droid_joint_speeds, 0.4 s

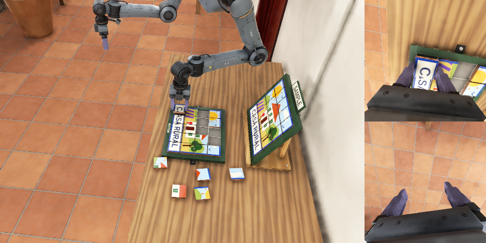R joints 19 1 6 81 -4 -101 -2, 539 -293 942, 0 0 -100, 0 100 0, 94. L joints -33 -1 1 124 18 -91 51, 236 275 890, 0 0 -100, -94 34 0, 54. Torso joints 583. Base. Camera 519 1326 1873, -19 -68 -71, -97 24 3

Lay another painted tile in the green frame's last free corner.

[0.00, 0.00, 0.00, 0.00, 0.00, 0.00, 0.00, 0.00, 0.00, -0.03, 0.03, -0.03, 0.00, 0.04, -0.04, 0.53, 0.000, 0.000, 0.000, 0.000]
